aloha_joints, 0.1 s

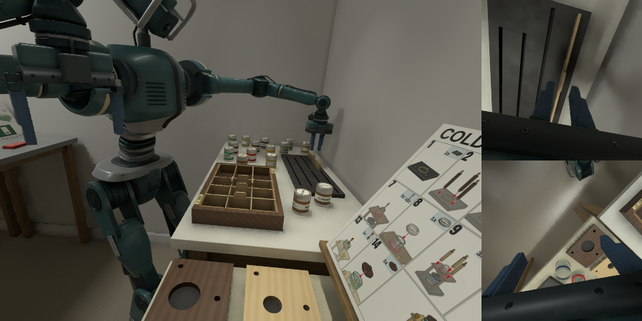R joints 107 93 -76 133 -68 113 -120, 259 -361 263, -1 0 -100, 26 97 0, 110. L joints 92 54 -106 52 101 -80 -70, 539 506 87, 0 -1 -100, 92 40 -1, 23. Torso joints 428. Base. Camera 649 -575 347, -39 86 -32, 90 43 5
[1.613, 0.949, -1.857, 0.907, 1.755, -1.393, -1.224, 0.21, 1.872, 1.624, -1.332, 2.326, -1.188, 1.971, -2.101, 1.00, 0.428, 0.000, 0.000, 0.000]

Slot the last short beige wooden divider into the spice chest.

[1.605, 0.948, -1.857, 0.909, 1.752, -1.384, -1.218, 0.21, 1.872, 1.623, -1.332, 2.326, -1.188, 1.971, -2.101, 1.00, 0.428, 0.000, 0.000, 0.000]
